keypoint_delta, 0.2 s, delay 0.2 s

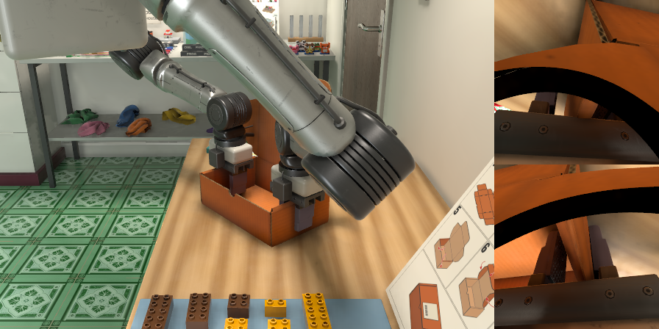R 88 481 872, 0 100 0, 62 0 -78, 29. L -42 488 1042, 0 100 0, 62 0 -79, 36. Base. Camera 510, -1 39 92, 100 1 0

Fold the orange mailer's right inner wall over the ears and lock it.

R500502498503500497497500504 L498510499498500501498500501 B500500500
